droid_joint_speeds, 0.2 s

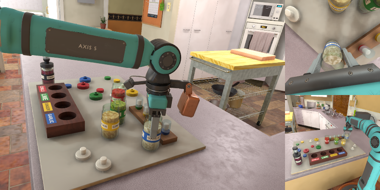R joints 8 -2 99 0 82 14, 637 -84 85, 0 0 -100, 38 92 0, 60. Camera 345 -563 432, 42 82 -40, 90 -42 9

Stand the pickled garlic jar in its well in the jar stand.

[0.00, 0.00, 0.00, 0.00, 0.00, -0.01, 0.81]
